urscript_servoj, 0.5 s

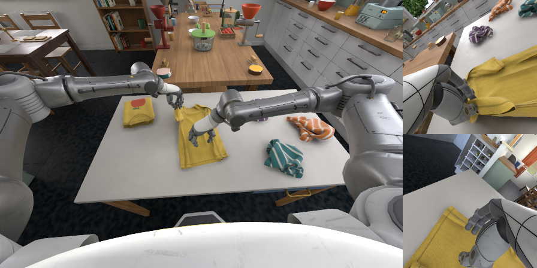R joints 69 54 -83 128 80 -42 -11, 475 -42 887, 0 0 -100, -11 99 0, 43, tips 14 21 134, 25 80 136, 7 81 135, -11 81 131. L joints 76 49 -81 98 85 -41 1, 691 78 922, 0 1 -100, -45 89 1, 0, tips 18 -46 132, 26 -61 135, 6 -60 135, -11 -56 132. Torso joints 722. Base. Camera 131 -6 1412, 60 -5 -80, -9 -100 0
servoj([1.2015, 0.9483, -1.4437, 2.2267, 1.3987, -0.7315, -0.1941]) # right
rq_move(148) # right
set_thumb([0.014, 0.021, 0.134]) # right
set_index([0.025, 0.080, 0.136]) # right
set_middle([0.007, 0.081, 0.135]) # right
set_ring([-0.011, 0.081, 0.131]) # right
servoj([1.3274, 0.8611, -1.4180, 1.7052, 1.4908, -0.7082, 0.0116]) # left
rq_move(255) # left
set_thumb([0.018, -0.046, 0.132]) # left
set_index([0.026, -0.061, 0.135]) # left
set_middle([0.006, -0.060, 0.135]) # left
set_ring([-0.011, -0.056, 0.132]) # left
set_torso([0.722])
set_base([0.000, 0.000, 0.0000])

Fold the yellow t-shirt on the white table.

rq_move(149) # right
set_thumb([0.013, 0.021, 0.134]) # right
set_index([0.025, 0.081, 0.136]) # right
servoj([1.3508, 0.7866, -1.3012, 1.5325, 1.8129, -0.8865, -0.4794]) # left
set_thumb([0.019, -0.058, 0.127]) # left
set_index([0.024, -0.051, 0.131]) # left
set_middle([0.006, -0.056, 0.133]) # left
